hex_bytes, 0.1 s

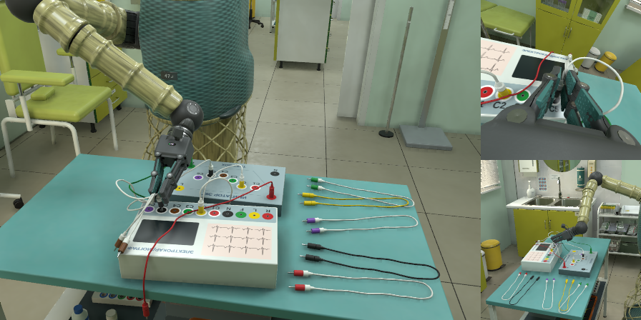R -177 539 825, -19 46 -87, -98 0 22, 12. Camera 664, 1 48 88, 100 -2 0

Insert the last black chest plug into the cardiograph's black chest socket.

7EA80A7EF7F984E80CF15
